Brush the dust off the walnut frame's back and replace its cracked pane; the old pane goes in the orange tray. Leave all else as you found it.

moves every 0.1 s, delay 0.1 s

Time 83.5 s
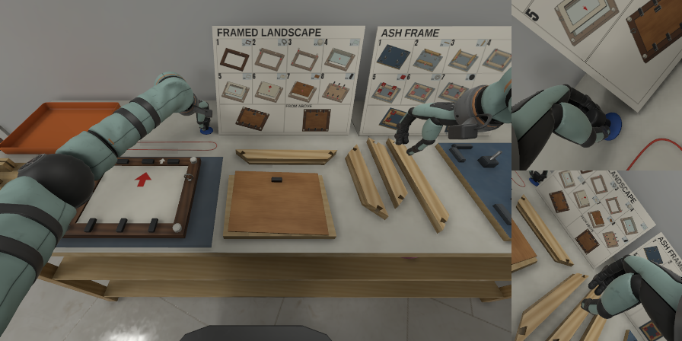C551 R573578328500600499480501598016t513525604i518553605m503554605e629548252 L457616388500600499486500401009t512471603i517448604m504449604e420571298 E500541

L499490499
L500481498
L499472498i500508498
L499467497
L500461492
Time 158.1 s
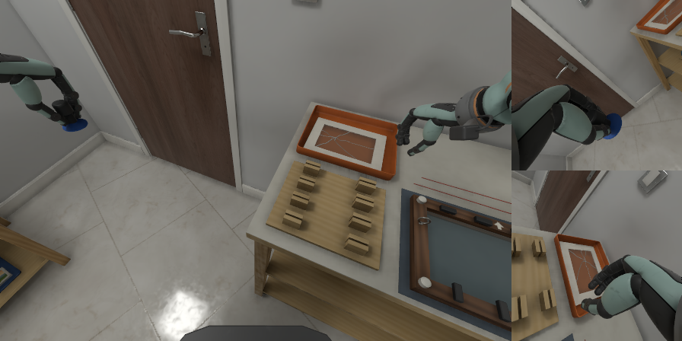C551 R574578328500600499480501598016t513525604i518553605m503554605e629548252 L419558324500600500470500405005t513470604i517450605m503454604e369552255 E500541

hold
hold
hold
hold
hold
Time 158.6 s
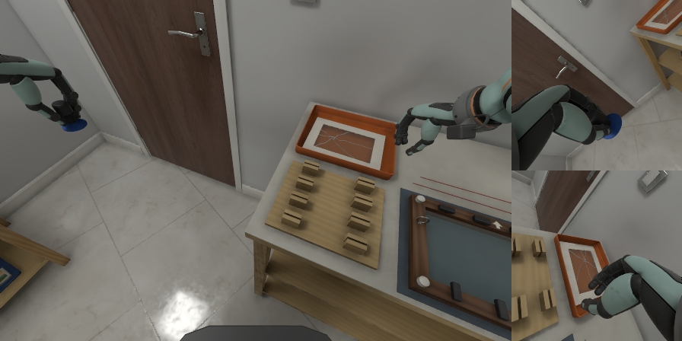C551 R574578328500600499480501598016t513525604i518553605m503554605e629549253 L418558325500600500470500405005t513470604i517450605m503454604e369553255 E500541

hold
Ri500501500
Rt500496501i500506502m500498499
Rt500486502i499517503m501488488
Rt500474501i497527501m501483473
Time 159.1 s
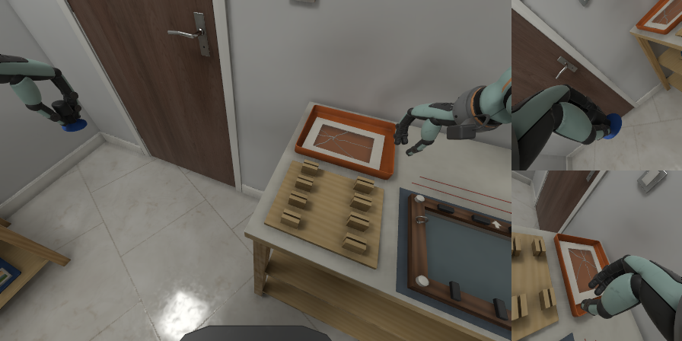C551 R574578328500600499480501598018t513524605i518555606m503553605e629549253 L418558325500600500470500405005t513470604i517450605m503454604e368553256 E500541

Rt500471498i495527497m501489467
Rt500478497i496518496m501495472
Rm501500486
Rm501500493 Lt501489496i500511496
hold
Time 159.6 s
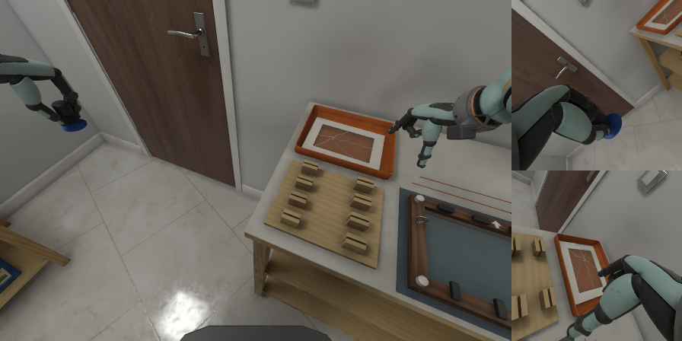C551 R574578328500600499480501598059t512491604i513588604m505537564e629549253 L418558325500600500470500405005t513470604i517450605m503454604e368553256 E500541

hold
hold
hold
hold
R499501507500503500500t500505501i500498500
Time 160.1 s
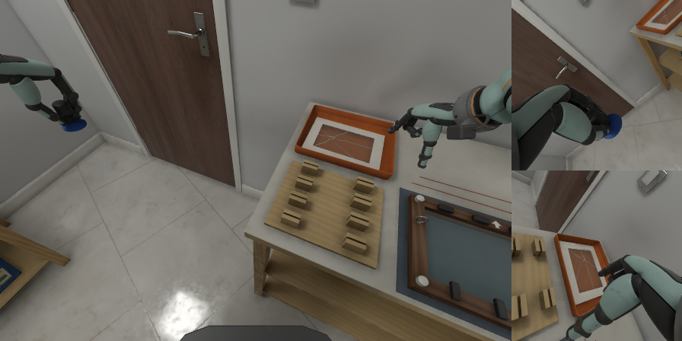C551 R574578328500600499480501598060t512490603i513588604m506537562e629549253 L418558325500600500470500405005t512470604i519451605m503454604e368553256 E500541

R499504517500506500500t501509499i500493500
R498508529500510500500t500513495i500488493
R497512540501514500500t500513488i500489490
R497514547501516500500t500511488i500490487
R497514549501517500500t500509493i500492494
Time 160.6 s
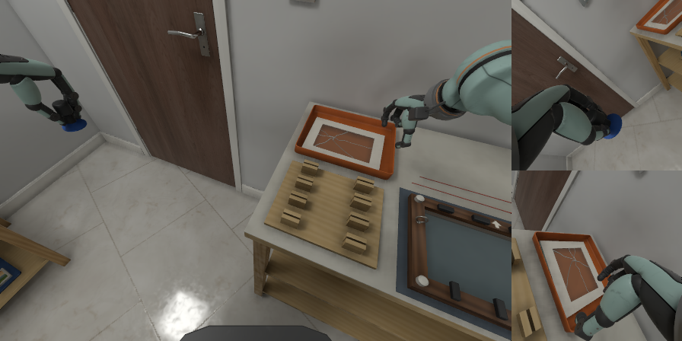C551 R573583343500600499498501600036t513506596i513573597m506537562e623555264 L418558325500600500470500405005t512470604i519451605m503454604e368553256 E500541

R496514549501518499500t500506499i501494499m500500499 Lt503489496m501500500
R496515550502518499500t500499499i500501498m500499500
R496515550502518499500t500502498i500500498
R497516550502518499500t500501498m500500501
R499521544502514499500t500502499i500498500
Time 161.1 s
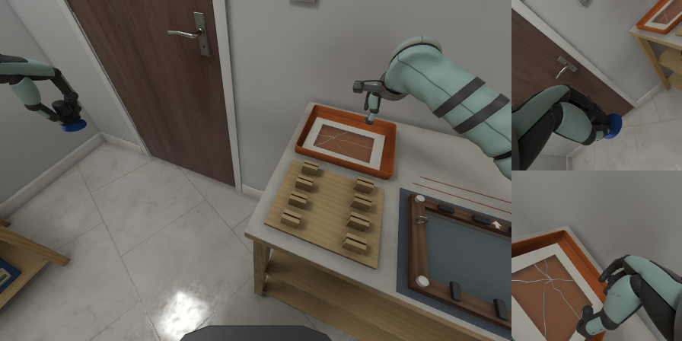C551 R571592371499600498531502595027t513512591i513567592m506536562e605562285 L418558324500600500470500405005t513470604i519451605m504454604e368552255 E500541

R502527536502510499500t500507499i501492498m500500499
R505530527502506500500t500501500i500499500m499500500
R506530519502503500500t500499500i500501500
R506526512
R505519507
